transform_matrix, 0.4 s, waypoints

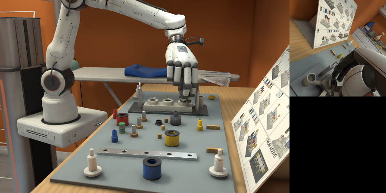R 613 87 73, -2 -13 -99, 63 -77 9, 21, tips 21 45 177, 34 87 178, 9 87 178, -14 58 88, -31 56 83. Base. Camera 957 -792 320, -48 84 -26, 87 50 -1
matrix: 0.778 0.628 -0.017 0.613 0.621 -0.773 -0.127 0.087 -0.093 0.088 -0.992 0.073; gripper: 0.021; thumb: 0.021 0.045 0.177; index: 0.034 0.087 0.178; middle: 0.009 0.087 0.178; ring: -0.014 0.058 0.088; little: -0.031 0.056 0.083
base: 0.000 0.000 0.000

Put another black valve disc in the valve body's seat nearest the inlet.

matrix: 0.778 0.628 -0.016 0.613 0.621 -0.773 -0.127 0.084 -0.092 0.088 -0.992 0.081; gripper: 0.026; thumb: 0.021 0.043 0.177; index: 0.034 0.090 0.178; middle: 0.009 0.090 0.178; ring: -0.014 0.058 0.094; little: -0.030 0.055 0.085
